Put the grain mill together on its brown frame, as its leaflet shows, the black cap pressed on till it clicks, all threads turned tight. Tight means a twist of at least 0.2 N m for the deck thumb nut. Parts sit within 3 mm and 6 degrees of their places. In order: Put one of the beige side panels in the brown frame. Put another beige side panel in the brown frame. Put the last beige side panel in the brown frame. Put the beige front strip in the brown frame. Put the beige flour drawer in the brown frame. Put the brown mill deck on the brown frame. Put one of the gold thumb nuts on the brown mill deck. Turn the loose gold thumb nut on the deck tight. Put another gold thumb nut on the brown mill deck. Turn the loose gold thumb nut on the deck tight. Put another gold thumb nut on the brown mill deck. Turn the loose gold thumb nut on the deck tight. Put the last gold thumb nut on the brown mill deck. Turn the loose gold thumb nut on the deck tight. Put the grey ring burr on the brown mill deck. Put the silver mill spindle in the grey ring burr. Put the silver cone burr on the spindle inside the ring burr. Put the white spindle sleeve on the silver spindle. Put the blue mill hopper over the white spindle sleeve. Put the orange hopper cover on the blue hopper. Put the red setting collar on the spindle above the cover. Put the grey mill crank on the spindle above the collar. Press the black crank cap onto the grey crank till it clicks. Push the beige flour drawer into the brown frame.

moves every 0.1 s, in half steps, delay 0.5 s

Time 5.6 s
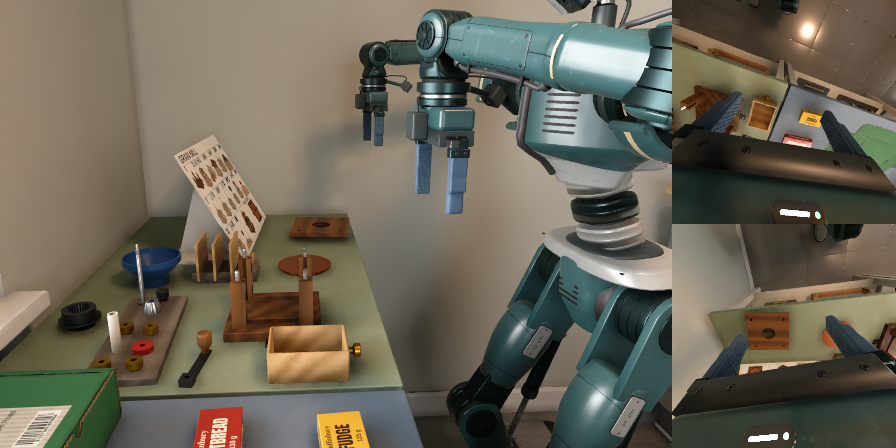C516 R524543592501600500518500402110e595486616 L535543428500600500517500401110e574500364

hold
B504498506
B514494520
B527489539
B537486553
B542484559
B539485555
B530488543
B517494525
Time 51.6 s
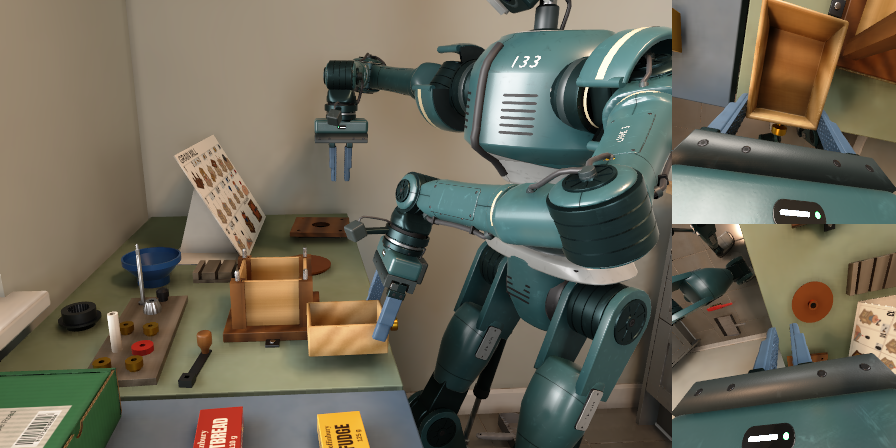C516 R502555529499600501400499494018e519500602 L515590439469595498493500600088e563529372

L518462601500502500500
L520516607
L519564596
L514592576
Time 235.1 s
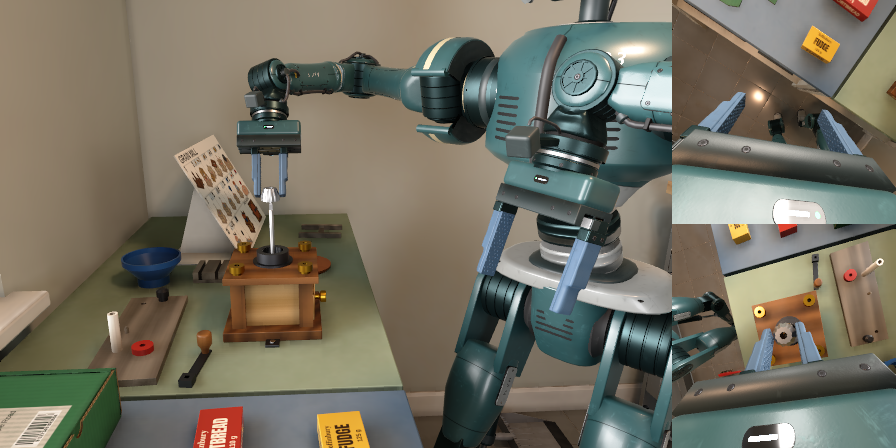C516 R471552471503589454400500495032e514501557 L548555378471595488462500592101e613508328

R500560500
R500542500
R500520500
hold
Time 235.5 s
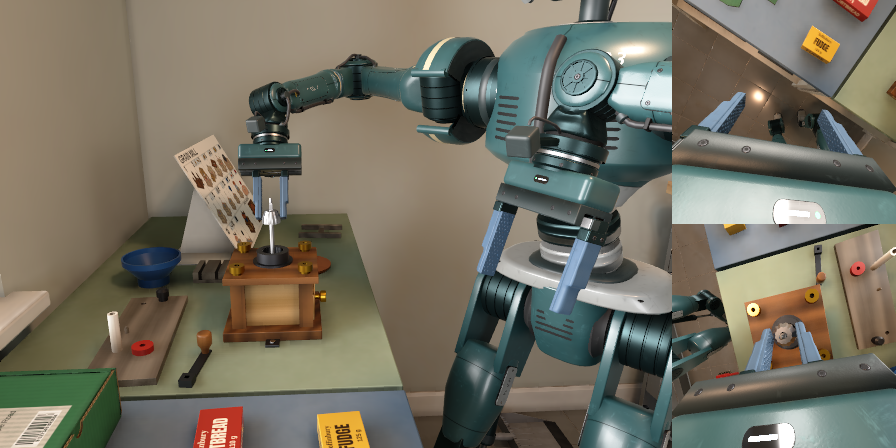C516 R471564471503589454400500494032e512501556 L548555378471595488462500593101e613508328

hold
R500500500500500500510
R500500500500500500509
hold
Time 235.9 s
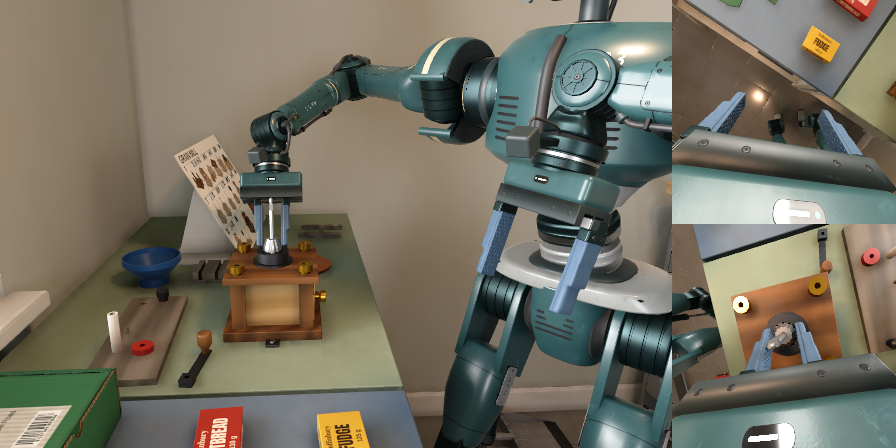C516 R471574471503589454400500495032e510501555 L548555378471595488462500592101e613508328

hold
R500498500
R500486500
R500470507500498500500
R497458540500490500500
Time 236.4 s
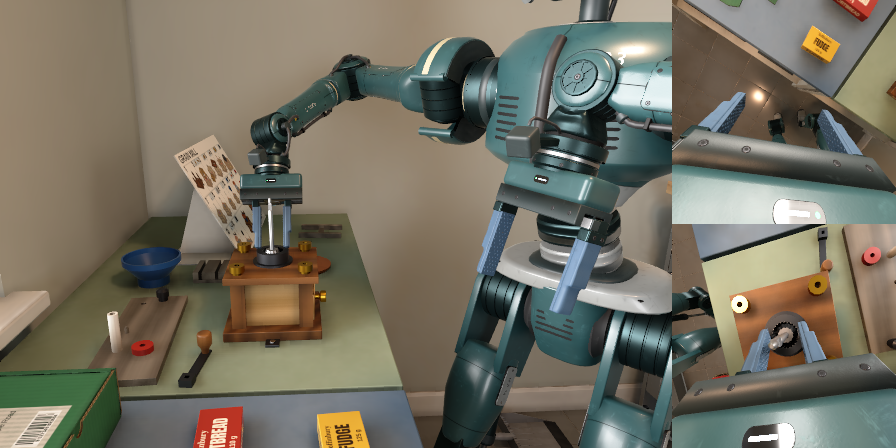C516 R471574471502589454400500495041e510501555 L548555378471595488462500592101e613508328

R488456568500484500500e544498522
R462470566502492499500e520504510
R436486538502508499500e489508496
R419496481503530500500
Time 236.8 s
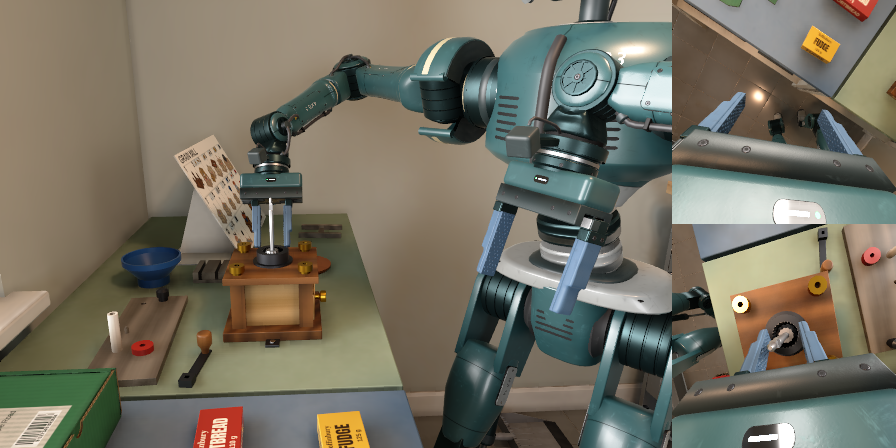C516 R471572471502589454400500495041e511501555 L548555378471595488462500592101e613508328

R413498430503546500500
R415496401503554500500
R417496395501556502500
R417498395501554502500
